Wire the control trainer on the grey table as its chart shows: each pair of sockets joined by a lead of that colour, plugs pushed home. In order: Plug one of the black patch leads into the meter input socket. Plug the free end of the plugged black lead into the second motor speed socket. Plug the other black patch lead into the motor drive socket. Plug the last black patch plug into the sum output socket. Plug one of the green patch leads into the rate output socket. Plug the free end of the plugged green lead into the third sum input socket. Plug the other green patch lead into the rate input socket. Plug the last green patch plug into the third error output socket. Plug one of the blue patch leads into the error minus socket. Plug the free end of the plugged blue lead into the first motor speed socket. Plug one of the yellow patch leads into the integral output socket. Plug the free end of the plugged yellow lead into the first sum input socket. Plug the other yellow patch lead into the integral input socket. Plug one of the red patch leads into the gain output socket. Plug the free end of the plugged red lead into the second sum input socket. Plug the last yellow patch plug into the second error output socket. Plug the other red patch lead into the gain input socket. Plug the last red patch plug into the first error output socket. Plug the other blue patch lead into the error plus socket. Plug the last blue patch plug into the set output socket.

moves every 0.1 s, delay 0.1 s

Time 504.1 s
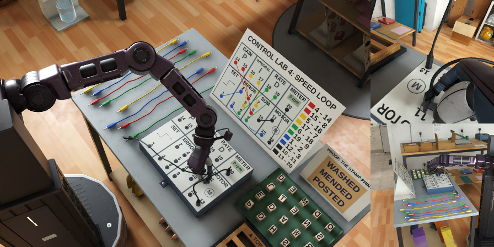C557 R517772379537587467432501426000t514534603i513552606m506537553r492536547l482536543e466708447

R497500498t498488501i499506499l501498505
Rt498489501i499507500m500500504
R498498500500500500500t500495501i500504501r500500502l500500502
Rt500499500
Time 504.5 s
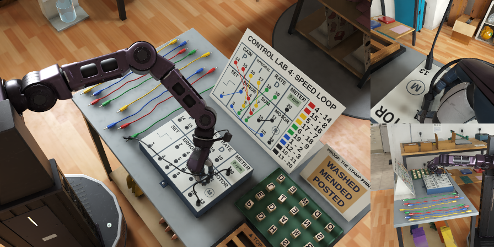C557 R517773378537587468432502426013t512521604i512557605m505536562r492534552l482533549e466707447

Rr500500502l500500501
Rt500501500i500499500
R498498501
R496491503501499499500r500500501
R491482506503498499500
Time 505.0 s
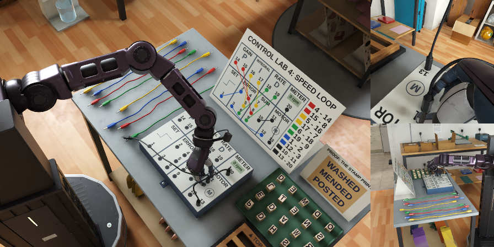C557 R516772378536588468432501426013t513521604i513557606m505536562r492534555l482533550e466707447

R482470512504496501500
R471463519505495503500
R460466527506495507500
R452474533506495510500
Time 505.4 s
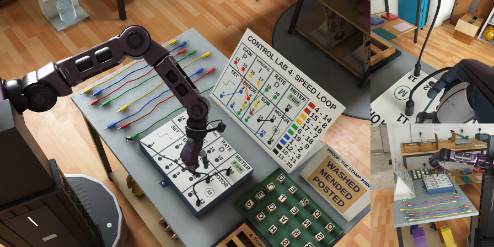C557 R510762383537589475436505423013t513521605i513557606m505536562r492534555l482533550e461693452

R447484536505495512500e467463523
R444491538505494513500e466470522
R443496538506494514500e467474519
R443498539506495515500e467476515
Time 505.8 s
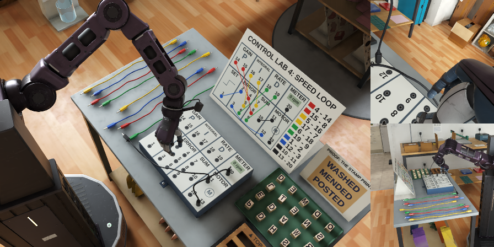C557 R489754398525596485442502419013t513521605i513557606m505536562r492534555l482533550e448675462

R443500538506495514500e467478513
R446501536506495512500
R461501526504496508500
R478502514
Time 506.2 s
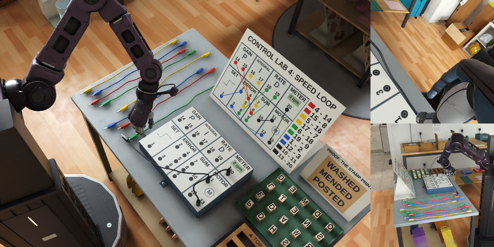C557 R466754415508600495449500414013t513521605i513557606m505536562r492534555l482533550e433666468

R488502508501500503500
R490502507501500502500
R489502507501499502500
R488502507
